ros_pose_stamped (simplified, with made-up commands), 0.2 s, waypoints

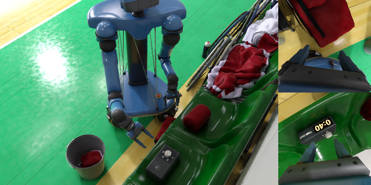R 739 -54 664, 46 65 -60, -62 72 31, 59. L 287 200 383, 31 -7 -95, 22 -97 14, 94. Camera 1536 -186 1997, -66 8 -75, 14 99 -2
right_pose: {position: {x: 0.7391, y: -0.0538, z: 0.6642}, orientation: {x: -0.249, y: 0.860, z: 0.280, w: 0.347}}
right_gripper: {position: 0.0594}
left_pose: {position: {x: 0.2871, y: 0.2000, z: 0.3827}, orientation: {x: 0.980, y: 0.118, z: 0.151, w: 0.053}}
left_gripper: {position: 0.0940}

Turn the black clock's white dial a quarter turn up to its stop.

right_pose: {position: {x: 0.7662, y: -0.0120, z: 0.6652}, orientation: {x: -0.368, y: 0.816, z: 0.265, w: 0.358}}
right_gripper: {position: 0.0624}
